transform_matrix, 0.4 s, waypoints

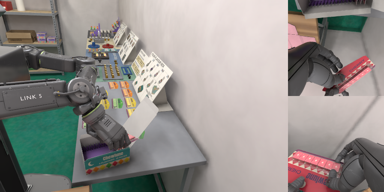R 611 -259 239, 11 19 -97, 87 -50 0, 8, tips 15 24 91, 15 52 92, 5 37 55, -9 36 49, -19 34 44. L 582 -202 223, 84 -54 -7, 27 30 92, 10, tips 13 -28 104, 20 -51 105, 6 -51 105, -8 -34 55, -18 -33 49. Base. Camera 672 -673 643, 1 87 -49, 100 2 6
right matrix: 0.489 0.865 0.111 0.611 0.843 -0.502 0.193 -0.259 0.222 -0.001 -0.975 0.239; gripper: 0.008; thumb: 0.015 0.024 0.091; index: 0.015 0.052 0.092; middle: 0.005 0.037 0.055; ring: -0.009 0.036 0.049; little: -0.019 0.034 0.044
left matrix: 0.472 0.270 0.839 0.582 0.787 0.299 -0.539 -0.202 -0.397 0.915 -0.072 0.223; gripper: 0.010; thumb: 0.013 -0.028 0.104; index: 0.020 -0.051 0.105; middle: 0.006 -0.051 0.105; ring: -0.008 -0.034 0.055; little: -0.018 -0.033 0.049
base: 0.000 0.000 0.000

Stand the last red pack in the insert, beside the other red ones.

right matrix: 0.492 0.864 0.108 0.611 0.840 -0.504 0.200 -0.260 0.227 -0.007 -0.974 0.238; gripper: 0.000; thumb: 0.016 0.026 0.089; index: 0.016 0.047 0.090; little: -0.018 0.034 0.044
left matrix: 0.473 0.269 0.839 0.584 0.787 0.299 -0.539 -0.204 -0.396 0.915 -0.071 0.223; gripper: 0.000; thumb: 0.013 -0.034 0.104; index: 0.020 -0.043 0.105; middle: 0.006 -0.042 0.105
